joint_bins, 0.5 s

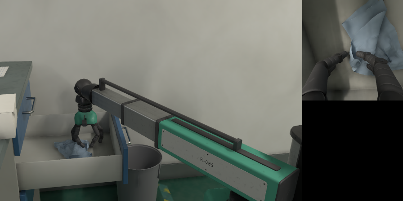R joints 57 160 174 1 -94 -56, 485 -668 437, -2 6 -100, 100 -2 -2, 19, tips 19 -19 147, 18 16 146, -18 45 147, -18 -55 147. Torso joints 351. Camera 459 675 1180, -17 -91 -38, -99 16 4

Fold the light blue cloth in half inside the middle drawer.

127 121 121 125 144 124 39 128 128 128 128 128 128 128 130 127 128 128 128 127
